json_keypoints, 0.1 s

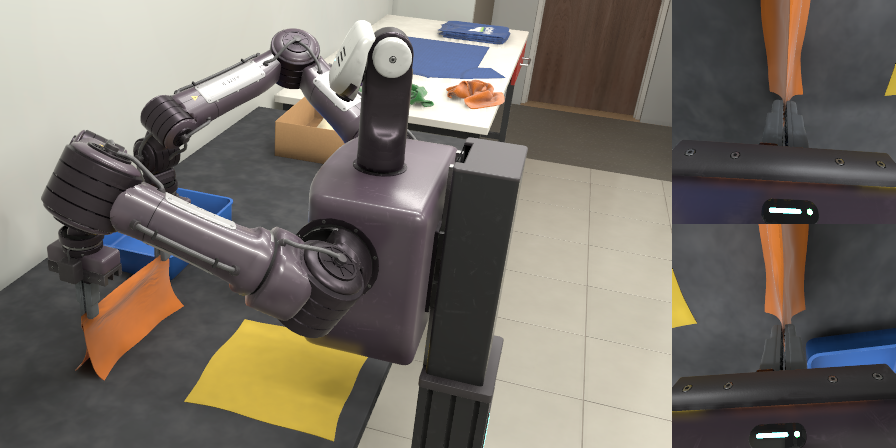R 495 -109 121, 0 0 -100, 100 -6 0, 2. L 509 111 121, 1 0 -100, -100 6 -1, 2. Base. Camera -170 1008 845, 24 -86 -45, -95 -30 6
{"right": {"points": [494.4, -108.8, 240.9, 483.4, -108.3, 120.9, 505.8, -109.7, 120.9]}, "left": {"points": [508.7, 110.7, 241.1, 498.1, 111.3, 121.0, 520.5, 109.9, 121.1]}, "base": [0.0, 0.0, 0.000]}

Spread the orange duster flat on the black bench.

{"right": {"points": [498.4, -107.7, 255.2, 488.6, -107.8, 135.2, 508.6, -107.9, 135.3]}, "left": {"points": [506.5, 111.9, 255.5, 498.1, 112.2, 135.3, 518.1, 111.9, 135.6]}, "base": [0.0, -0.1, 0.000]}
